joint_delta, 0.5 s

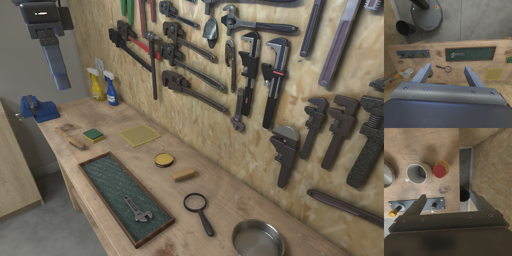R joints 48 11 68 13 -115 8, 641 -235 219, 0 0 -100, 0 -100 0, 110. L joints 8 135 117 136 -76 12, 364 385 531, 3 -4 -100, 14 99 -4, 83. Torso joints 915. Camera 271 -99 669, 57 65 -50, 76 -65 1

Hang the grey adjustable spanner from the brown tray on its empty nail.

R499501501501500500500 L515201536255456394467
